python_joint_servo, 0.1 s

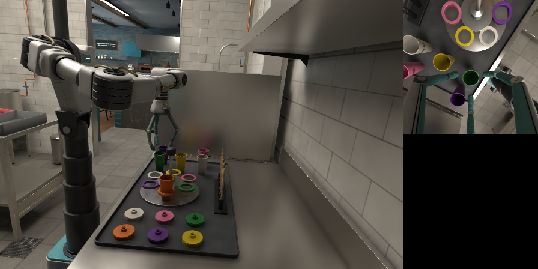R joints 76 33 -82 111 -101 95 76, 401 -35 122, 0 0 -100, -100 -2 0, 69, tips 0 -41 199, 35 20 200, -36 20 199. Torso joints 452. Base. Camera 639 -1026 462, -6 96 -26, 100 8 6
arm.servo_j([1.326, 0.577, -1.425, 1.942, -1.764, 1.653, 1.324])
arm.gripper.move(0.069)
arm.move_thumb(0.000, -0.041, 0.199)
arm.move_index(0.035, 0.020, 0.200)
arm.move_middle(-0.036, 0.020, 0.199)
torso.move(0.452)
base.move(0.000, 0.000, 0.000)

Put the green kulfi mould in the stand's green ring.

arm.servo_j([1.317, 0.578, -1.431, 1.940, -1.774, 1.645, 1.320])
arm.gripper.move(0.067)
arm.move_thumb(0.000, -0.039, 0.199)
arm.move_index(0.033, 0.019, 0.200)
arm.move_middle(-0.034, 0.019, 0.199)
